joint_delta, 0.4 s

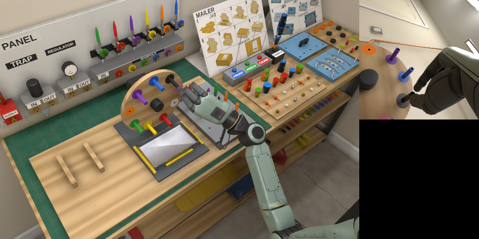R joints 95 13 108 97 -42 -125, 203 -632 1060, 26 -96 3, 68 21 70, 0, tips 20 42 148, 22 69 150, 8 52 89, -13 49 80. Torso joints 513. Base. Camera 517 27 1732, -28 -61 -74, -92 39 3

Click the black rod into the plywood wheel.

R498505493502501496500t500506500i500494500m500500500r500500499 B500500500
